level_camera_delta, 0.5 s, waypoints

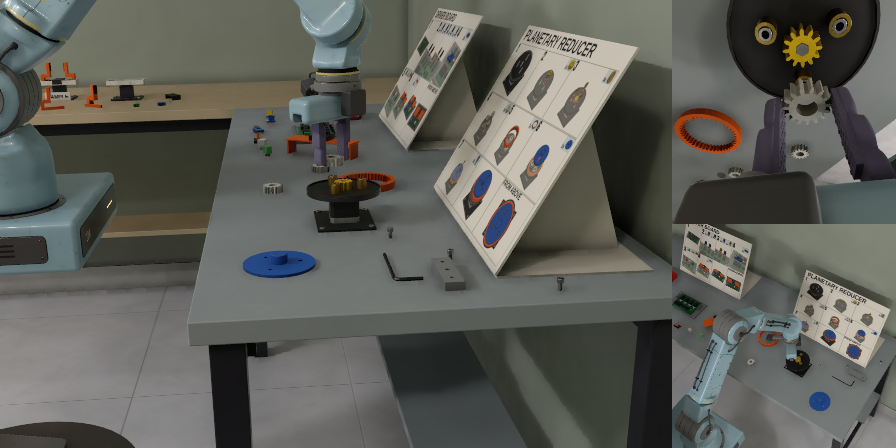R 1 251 1184, 1 100 0, -75 1 -66, 32. Camera 349, -1 29 96, 100 2 0

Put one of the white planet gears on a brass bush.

R500512501500500500469
